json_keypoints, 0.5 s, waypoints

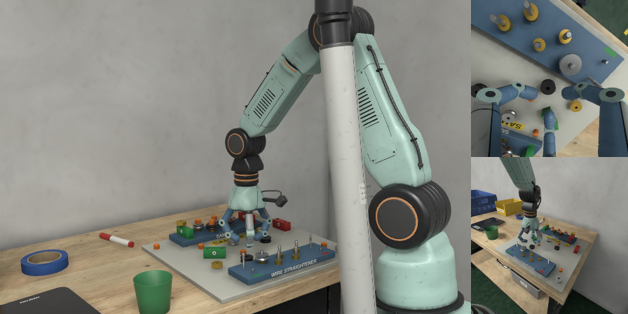R 368 88 61, -1 0 -100, 1 100 0, 41, tips 0 -28 132, 25 14 132, -25 14 132. Base. Camera -599 803 509, 80 -57 -19, -58 -81 -2
{"arm": {"points": [369.0, 87.9, 181.5, 368.1, 57.9, 61.3, 368.5, 119.0, 61.6], "thumb": [0.0, -28.2, 132.2], "index": [24.8, 14.4, 132.3], "middle": [-24.9, 14.2, 132.2]}, "base": [0.0, 0.0, 0.000]}

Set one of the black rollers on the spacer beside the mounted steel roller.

{"arm": {"points": [373.7, 87.6, 157.2, 358.8, 60.9, 37.2, 387.3, 114.6, 37.1], "thumb": [0.0, -28.4, 132.3], "index": [24.9, 14.5, 132.2], "middle": [-25.0, 14.3, 132.1]}, "base": [-0.1, -0.2, 0.000]}
